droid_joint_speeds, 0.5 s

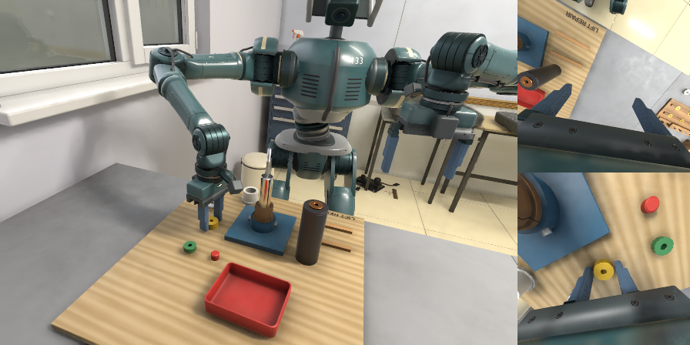R joints 93 51 -113 93 -89 70 -21, 482 -284 28, 0 0 -100, 89 -45 0, 40. L joints 103 29 -91 84 -79 97 -125, 510 132 230, 0 0 -100, 0 100 0, 110. Torso joints 342. Base. Camera 1045 -143 456, -89 -5 -45, -10 99 7

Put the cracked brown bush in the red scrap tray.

[0.05, 0.02, 0.03, 0.03, 0.03, 0.05, 0.00, 0.58, 0.00, 0.00, 0.00, 0.00, 0.00, 0.00, 0.00, 0.00, 0.000, 0.000, 0.000, 0.000]
